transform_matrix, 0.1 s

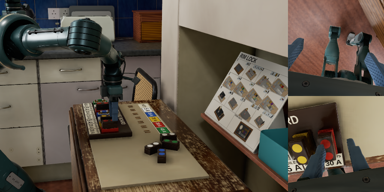R 292 -415 844, 0 0 -100, -61 -79 0, 39. L 311 167 1076, 0 0 -100, 0 -100 0, 110. Base. Camera -701 -1288 1294, 77 57 -27, 60 -80 1
right matrix: 0.793 -0.609 0.003 0.292 -0.609 -0.793 -0.001 -0.415 0.002 -0.001 -1.000 0.844; gripper: 0.039
left matrix: 1.000 0.002 0.000 0.311 0.002 -1.000 -0.002 0.167 0.000 0.002 -1.000 1.076; gripper: 0.110
base: 0.000 0.000 0.000

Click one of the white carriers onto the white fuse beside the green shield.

right matrix: 0.863 -0.505 0.003 0.287 -0.505 -0.863 0.000 -0.462 0.002 -0.002 -1.000 0.844
